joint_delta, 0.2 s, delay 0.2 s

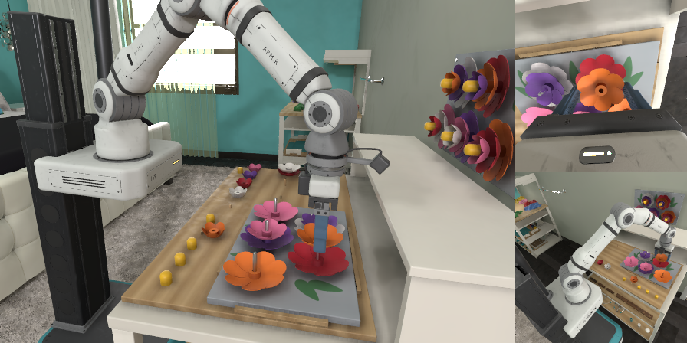R joints 28 47 81 2 50 -25, 678 -292 856, 0 0 -100, -7 -100 0, 80. Torso joints 488. Base. Camera 647 -823 1148, -16 94 -32, 99 17 1

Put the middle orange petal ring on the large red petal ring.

R499523503501472501495 B500500500
